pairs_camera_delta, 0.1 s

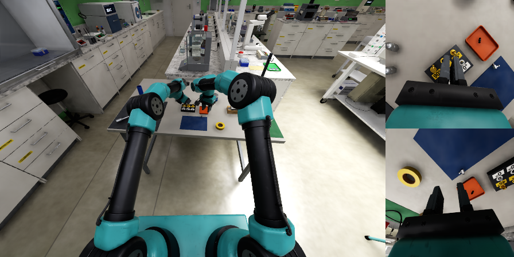R 96 -137 884, 0 69 72, -83 -41 39, 32. L -35 -212 996, 55 21 81, 58 61 -55, 6. Camera 1500, 0 -68 -74

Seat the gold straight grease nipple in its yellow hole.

R: position x=+0 y=+0 z=+0 rotation rx=+0.0 ry=+0.1 rz=+0.1 | L: position x=+6 y=-11 z=+14 grip=-6
